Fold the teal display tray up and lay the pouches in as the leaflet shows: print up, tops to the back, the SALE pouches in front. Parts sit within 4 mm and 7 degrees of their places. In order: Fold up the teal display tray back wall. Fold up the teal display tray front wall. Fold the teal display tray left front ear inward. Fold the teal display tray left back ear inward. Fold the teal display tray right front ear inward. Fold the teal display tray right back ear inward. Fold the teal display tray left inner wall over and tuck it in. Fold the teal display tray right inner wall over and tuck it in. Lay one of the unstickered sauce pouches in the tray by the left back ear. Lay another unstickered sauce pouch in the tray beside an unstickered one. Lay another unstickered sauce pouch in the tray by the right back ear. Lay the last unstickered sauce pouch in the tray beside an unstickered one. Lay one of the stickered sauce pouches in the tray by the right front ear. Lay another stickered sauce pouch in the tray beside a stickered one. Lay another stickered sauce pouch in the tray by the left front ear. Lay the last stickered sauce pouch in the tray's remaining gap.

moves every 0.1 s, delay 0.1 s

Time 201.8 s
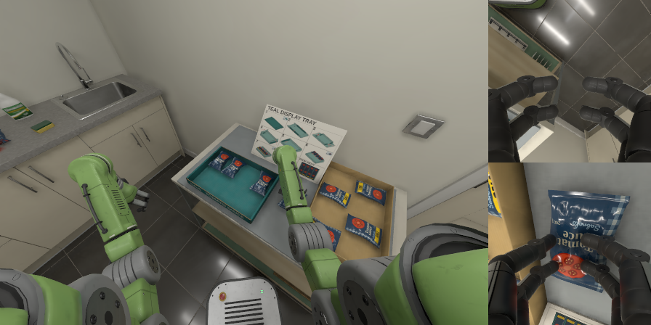C549 R557676346533592478424540552027t518478647i518521646m482521646r482478646e543624283 L390654323500600500400500491024t519520631i518480631m482480631r482519630e430620264

Rr500499501
Rm500503501
Ri500503502
Rt500494500r500495500
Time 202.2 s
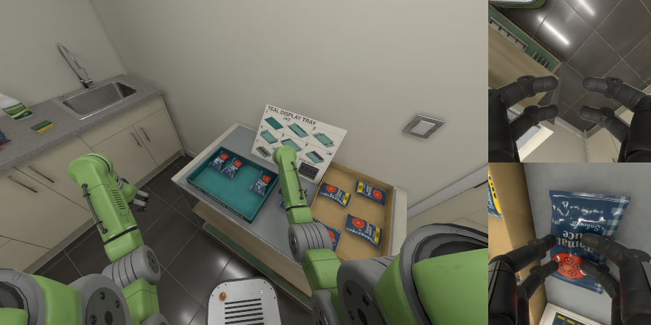C549 R557676345533592478424540552027t518478647i518521646m482521646r482478647e543624283 L390654323500600500400500491024t519520631i518480631m482480631r482519630e430620264

Rt500488502i500503502r500492502
Rt500487501
Rt500487501r500492501
Rt500487500r500492501
